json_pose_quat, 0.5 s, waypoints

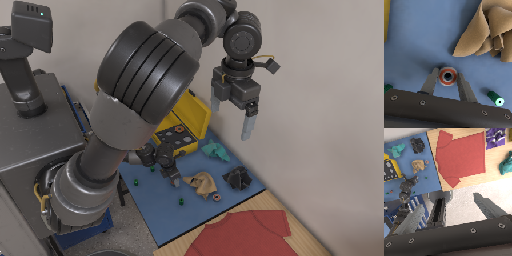R 446 -281 656, 0 0 -100, 0 -100 0, 110. L 483 77 18, 21 0 -98, -1 -100 0, 41. Base. Camera 88 -672 1072, 41 64 -65, 85 -52 3
{"right": {"position": [0.446, -0.281, 0.656], "rotation": [0.000, -1.000, 0.000, 0.000], "gripper": 0.110}, "left": {"position": [0.483, 0.077, 0.018], "rotation": [0.001, 0.994, -0.005, 0.105], "gripper": 0.041}, "base": [0.000, 0.000, 0.000]}

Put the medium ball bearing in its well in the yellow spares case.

{"left": {"position": [0.489, 0.082, 0.098], "gripper": 0.038}, "base": [0.000, 0.000, -0.001]}
